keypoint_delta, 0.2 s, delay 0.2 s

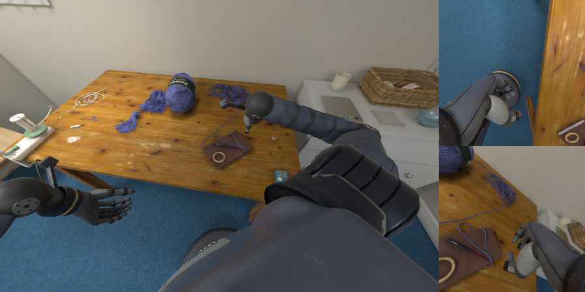R 119 449 434, 1 100 0, 23 0 97, 12, tips 17 28 107, 18 66 108, 7 43 74, -10 40 66, -21 39 59. L -296 476 151, 70 58 42, 50 -82 29, 34, tips 15 -22 125, 21 -71 126, 4 -72 126, -12 -72 122, -27 -74 109. Head -35 53. Camera 619, 0 80 60, 100 0 0

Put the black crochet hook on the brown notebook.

R503498500500500504498500495t500499500i500500500m500500499r500500500l499500500 L500500500502496501497504499t500500500m500499500r500500500l500500500 E500500
